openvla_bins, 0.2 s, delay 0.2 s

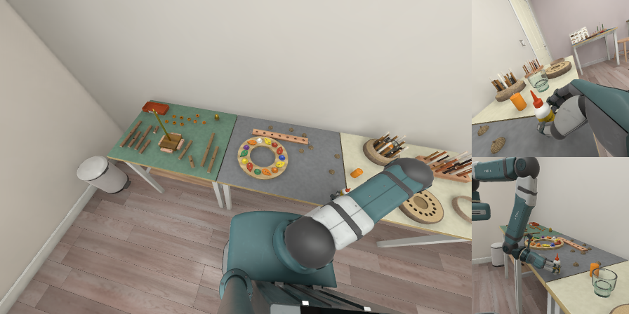R 571 194 860, 34 -49 80, 93 31 -20, 26, tips 15 24 124, 24 65 125, 6 66 125. Base. Camera 873, 0 -53 -85

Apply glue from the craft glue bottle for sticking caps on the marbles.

123 119 119 120 129 120 30 128 128 128 128 128 128 128 128 128 128 128 128
